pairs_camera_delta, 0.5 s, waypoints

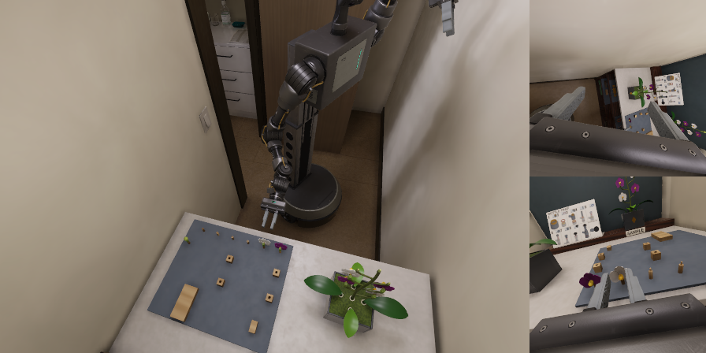R 14 217 1103, -28 85 -45, -95 -20 23, 27. L 551 -440 747, 22 95 23, -61 32 -73, 110. Base. Camera 1096, -6 -60 -80

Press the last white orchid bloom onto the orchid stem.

R: position x=-5 y=+21 z=+5 rotation rx=+0.1 ry=+0.0 rz=+0.0 | L: position x=+0 y=+1 z=+0 rotation rx=+0.4 ry=+0.0 rz=+0.0 | base forward=+0 left=+0 turn_left=+0.0
